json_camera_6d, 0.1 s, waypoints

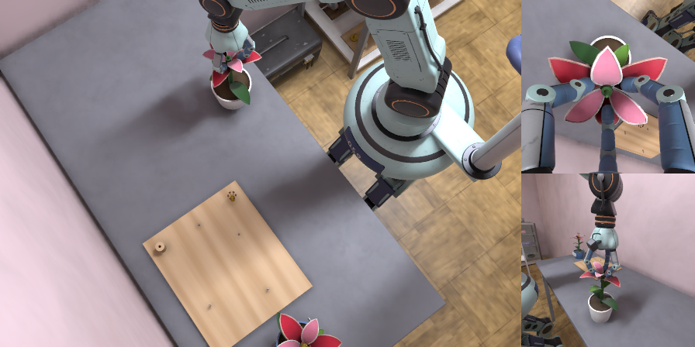R -77 -281 1276, -1 29 96, 58 78 -23, 39, tips 0 -28 145, 23 13 146, -24 14 145. Base. Camera 2160, 0 -29 -96
{"arm": {"position": [-0.077, -0.281, 1.276], "rotation": [0.816, -0.552, 0.174, 0.578, 0.783, -0.230], "gripper": 0.039, "thumb": [0.000, -0.028, 0.145], "index": [0.023, 0.013, 0.146], "middle": [-0.024, 0.014, 0.145]}, "base": [0.000, 0.000, 0.000]}

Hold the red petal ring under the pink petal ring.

{"arm": {"position": [-0.077, -0.282, 1.274], "rotation": [0.809, -0.564, 0.167, 0.588, 0.774, -0.236], "gripper": 0.053, "thumb": [0.000, -0.033, 0.146], "index": [0.027, 0.016, 0.146], "middle": [-0.028, 0.016, 0.146]}, "base": [0.000, 0.000, 0.000]}
